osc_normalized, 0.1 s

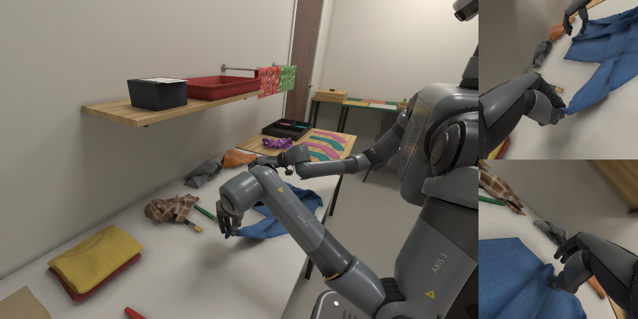R 592 -75 832, 37 -1 -93, 92 14 37, 40, tips 17 18 123, 26 75 124, 6 76 125, -15 75 121. L 493 270 860, -1 0 -100, -77 64 1, 0, tips 13 -36 124, 24 -50 125, 6 -53 126, -13 -47 121. Base. Camera 232 672 1317, 47 -77 -43, -85 -53 2

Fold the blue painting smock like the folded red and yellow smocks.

[0.023, -0.011, 0.070, -0.006, 0.019, 0.000, 0.17, 0.000, 0.000, 0.000, 0.000, 0.000, 0.000, 0.000, 0.000, 0.000, 0.000, 0.000, 0.000, 0.000, 0.000, 0.000, 0.000, 0.000, 0.000, 1.00, 0.000, 0.000, 0.000, 0.000, 0.000, 0.000, 0.000, 0.000, 0.000, 0.000, 0.000, 0.000, 0.000, 0.000, 0.000]
